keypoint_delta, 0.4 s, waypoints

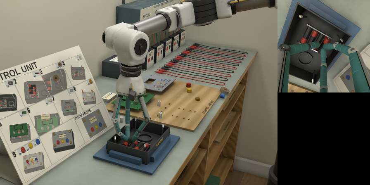R -7 567 1041, 0 100 0, -91 0 42, 7, tips 0 -18 199, 5 2 200, -5 3 200. Base. Camera 616, 2 37 93, 100 -5 0

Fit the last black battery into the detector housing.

R501521502505499497494499502t500518495i478488489m522488488 B500500500
